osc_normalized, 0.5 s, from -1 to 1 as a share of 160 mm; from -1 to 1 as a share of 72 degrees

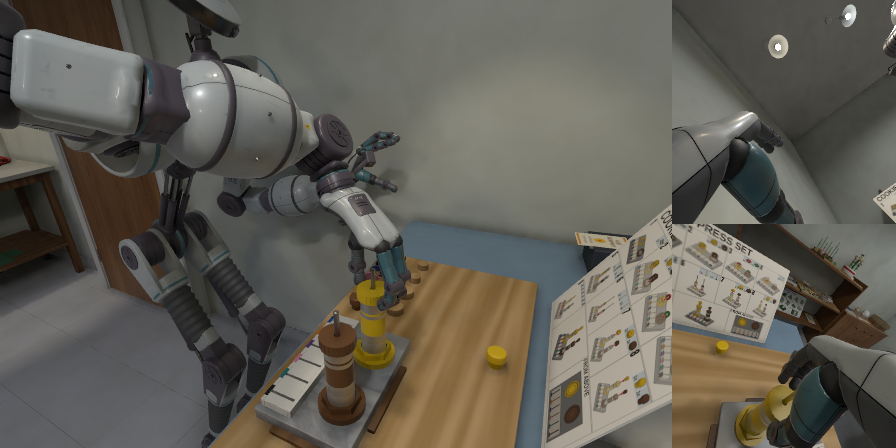R 647 -193 186, 0 -1 -100, 88 -48 0, 59, tips 21 18 154, 33 97 155, 9 98 155. L 477 313 249, 100 -1 -2, -2 9 -100, 119, tips 21 14 152, 30 -130 154, 6 -130 154. Base. Camera 876 -690 543, -47 79 -40, 87 49 -5

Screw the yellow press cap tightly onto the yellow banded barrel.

[-0.009, 0.000, -0.006, 0.001, 0.006, 0.638, 0.02, -0.002, 0.006, -0.001, 0.000, 0.000, 0.000, 0.000, 0.000, 0.000, 0.000, 0.000, 0.000, 0.000, 0.000, 0.000, -1.00, 0.000, 0.000, 0.000, 0.000, 0.000, 0.000, 0.000, 0.000, 0.000, 0.000, 0.000, 0.000]
